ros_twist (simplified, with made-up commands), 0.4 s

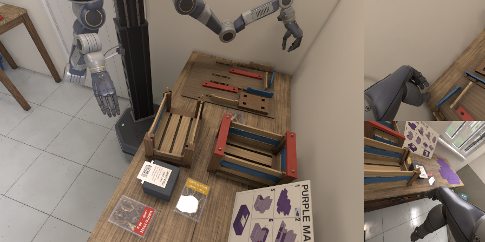R 357 -234 194, 0 0 -100, 100 0 0, 96, tips 15 -12 123, 21 106 124, 4 106 125, -13 107 122, -28 104 102. L 357 720 237, 1 0 -100, -86 -52 0, 14, tips 15 -32 125, 21 -61 126, 4 -61 125, -13 -61 122, -28 -63 110. Base. Camera 986 -271 826, -53 32 -78, 44 90 6

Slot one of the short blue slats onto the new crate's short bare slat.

right_twist: {linear: {x: 0.000, y: -0.001, z: 0.000}, angular: {x: 0.00, y: 0.00, z: 0.00}}
right_gripper: {position: 0.096}
right_thumb: {thumb_x: 0.000, thumb_y: 0.000, thumb_z: 0.000}
right_index: {index_x: 0.000, index_y: 0.000, index_z: 0.000}
right_middle: {middle_x: 0.000, middle_y: 0.000, middle_z: 0.000}
right_ring: {ring_x: 0.000, ring_y: 0.000, ring_z: 0.000}
right_little: {little_x: 0.000, little_y: 0.000, little_z: 0.000}
left_twist: {linear: {x: 0.018, y: -0.013, z: -0.154}, angular: {x: 0.00, y: 0.00, z: -0.02}}
left_gripper: {position: 0.014}
left_thumb: {thumb_x: 0.000, thumb_y: 0.000, thumb_z: 0.000}
left_index: {index_x: 0.000, index_y: 0.000, index_z: 0.000}
left_middle: {middle_x: 0.000, middle_y: 0.000, middle_z: 0.000}
left_ring: {ring_x: 0.000, ring_y: 0.000, ring_z: 0.000}
left_little: {little_x: 0.000, little_y: 0.000, little_z: 0.000}
cmd_vel: {linear: {x: 0.000, y: 0.000}, angular: {z: 0.000}}
